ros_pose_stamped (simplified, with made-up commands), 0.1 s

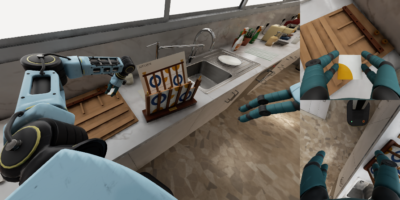R 379 -157 1307, 0 0 -100, 0 100 0, 112, tips 19 -66 131, 19 66 131, -19 66 131, -19 -66 131. L 396 510 1082, -33 52 -79, 84 55 0, 51, tips 18 34 131, 19 -33 131, -19 -35 131, -19 35 131. Base. Head 32 49. Camera 120 43 1531, 56 34 -75, 52 -85 0
right_pose: {position: {x: 0.3793, y: -0.1572, z: 1.3069}, orientation: {x: 0.000, y: -1.000, z: 0.000, w: 0.001}}
right_gripper: {position: 0.1117}
right_thumb: {thumb_x: 0.0186, thumb_y: -0.0659, thumb_z: 0.1312}
right_index: {index_x: 0.0186, index_y: 0.0657, index_z: 0.1312}
right_middle: {middle_x: -0.0186, middle_y: 0.0657, middle_z: 0.1312}
right_ring: {ring_x: -0.0186, ring_y: -0.0657, ring_z: 0.1312}
left_pose: {position: {x: 0.3963, y: 0.5097, z: 1.0823}, orientation: {x: -0.451, y: -0.832, z: -0.156, w: 0.285}}
left_gripper: {position: 0.0510}
left_thumb: {thumb_x: 0.0181, thumb_y: 0.0339, thumb_z: 0.1305}
left_index: {index_x: 0.0186, index_y: -0.0333, index_z: 0.1308}
left_middle: {middle_x: -0.0186, middle_y: -0.0348, middle_z: 0.1311}
left_ring: {ring_x: -0.0186, ring_y: 0.0349, ring_z: 0.1312}
base: {forward: 0.0000, left: 0.0000, turn_left: 0.000}
head: {pan: 0.550, tilt: 0.849}

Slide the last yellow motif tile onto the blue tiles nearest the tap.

right_pose: {position: {x: 0.3800, y: -0.1581, z: 1.3065}, orientation: {x: 0.000, y: -1.000, z: 0.000, w: 0.001}}
left_pose: {position: {x: 0.3968, y: 0.5089, z: 1.0825}, orientation: {x: -0.451, y: -0.832, z: -0.156, w: 0.285}}
left_gripper: {position: 0.0514}
left_thumb: {thumb_x: 0.0182, thumb_y: 0.0341, thumb_z: 0.1305}
left_index: {index_x: 0.0186, index_y: -0.0336, index_z: 0.1309}
left_middle: {middle_x: -0.0186, middle_y: -0.0019, middle_z: 0.1211}
left_ring: {ring_x: -0.0186, ring_y: 0.0014, ring_z: 0.1202}
base: {forward: -0.0033, left: 0.0042, turn_left: -0.024}
